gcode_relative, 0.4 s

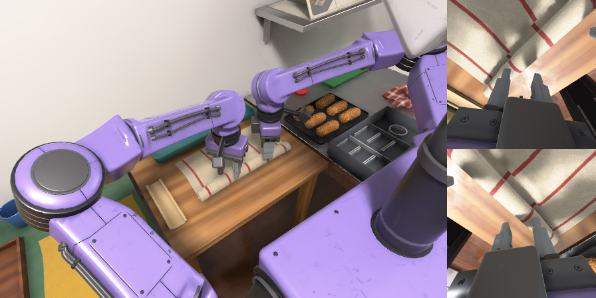R 425 -94 862, 1 0 -100, 85 -52 1, 36. L 419 40 862, 1 0 -100, -80 -60 -1, 36. Base. Camera 21 253 1399, 63 -32 -71, -52 -85 -7

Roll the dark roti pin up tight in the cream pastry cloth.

G4 P0
